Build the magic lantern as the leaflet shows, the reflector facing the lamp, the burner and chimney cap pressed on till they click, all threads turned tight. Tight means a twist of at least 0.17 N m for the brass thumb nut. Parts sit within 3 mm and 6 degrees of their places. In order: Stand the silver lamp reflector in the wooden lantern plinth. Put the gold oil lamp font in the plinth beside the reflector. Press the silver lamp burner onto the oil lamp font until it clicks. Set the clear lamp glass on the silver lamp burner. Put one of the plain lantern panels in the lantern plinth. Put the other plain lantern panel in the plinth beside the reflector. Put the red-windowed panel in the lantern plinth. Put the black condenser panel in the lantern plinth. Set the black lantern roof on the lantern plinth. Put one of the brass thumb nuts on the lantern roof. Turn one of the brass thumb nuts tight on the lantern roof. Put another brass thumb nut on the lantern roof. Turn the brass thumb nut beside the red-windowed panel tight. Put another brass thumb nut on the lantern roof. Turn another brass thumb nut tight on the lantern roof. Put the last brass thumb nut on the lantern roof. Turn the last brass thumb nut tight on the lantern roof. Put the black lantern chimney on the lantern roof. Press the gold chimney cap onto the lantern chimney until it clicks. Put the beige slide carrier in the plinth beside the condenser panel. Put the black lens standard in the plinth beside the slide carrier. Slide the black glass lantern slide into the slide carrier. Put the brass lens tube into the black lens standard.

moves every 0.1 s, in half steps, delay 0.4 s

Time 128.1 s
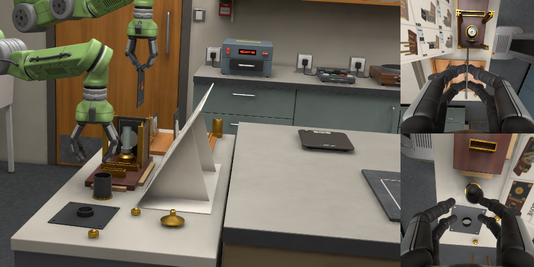C514 R442609590500600500600500504043t519471647i518529647m482529647r482471647e374553626 L459561675500600501400500510000t518506645i518494646m482494646r482506646e395519713

L448520493
L473520499
L490512501
hold
L499498504499500501500
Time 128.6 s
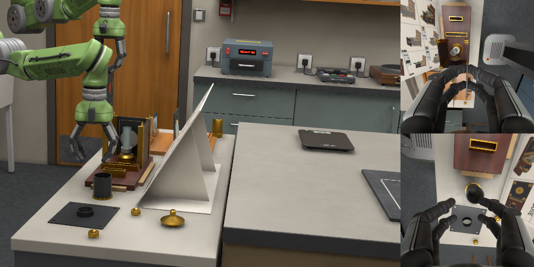C514 R442608590500600500600500504043t519471647i518529647m482529647r482471647e374552626 L436563661501600501400501510000t518506645i518494646m482494646r482506646e383524712

hold
hold
L497498503
hold
L504498501
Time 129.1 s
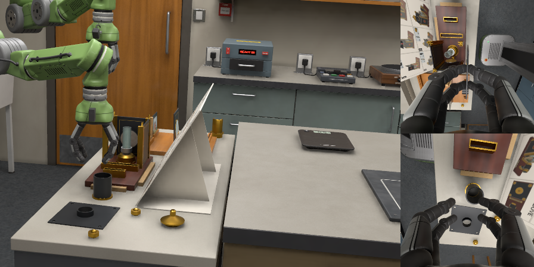C514 R442609590500600500600500504043t519471647i518529647m482529647r482471647e374552626 L435565661500600500400500510000t518506645i518494646m482494646r482506646e382525713

L517498500
L524502501501500499500
L524508501
L518514501
L507516501
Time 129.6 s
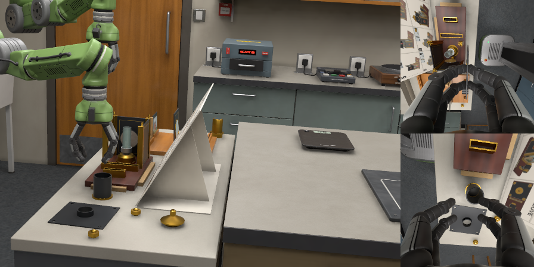C514 R442609590500600500600500504043t519471647i518529647m482529647r482471647e374552626 L436565661500600500400500510000t518506645i518494646m482494646r482506646e383525712

L499512504
L496506504500500497500
R497498503
hold
hold
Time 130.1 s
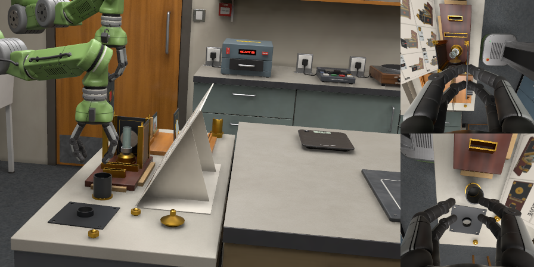C514 R442609590500600500600500504043t519471647i518529647m482529647r482471647e374552626 L441569660500600501400500510000t518506645i518494646m482494646r482506646e386527711

L499500501
L500502503
L500506503
L497508503
L497510503
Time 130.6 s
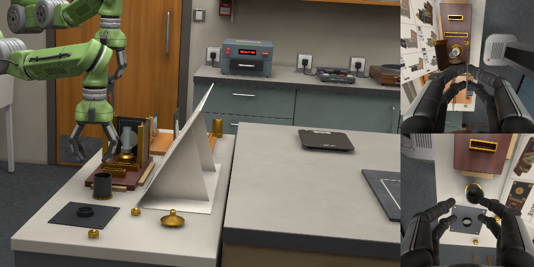C514 R442609590500600500600500504043t519471647i518529647m482529647r482471647e374552626 L441570660501600501400501510000t518506645i518494646m482494646r482506646e386528711

L497508503
L497504503
hold
hold
L499498501
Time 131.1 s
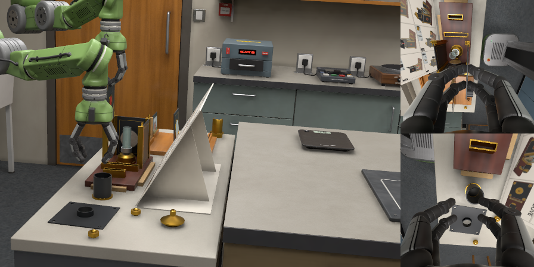C514 R442609590500600500600500504043t519471647i518529647m482529647r482471647e374552626 L441572661501600501400501510000t518506645i518494646m482494646r482506646e386529711

hold
L497504503
L497514503
L497528503
L499544501
L499556501
L497562503
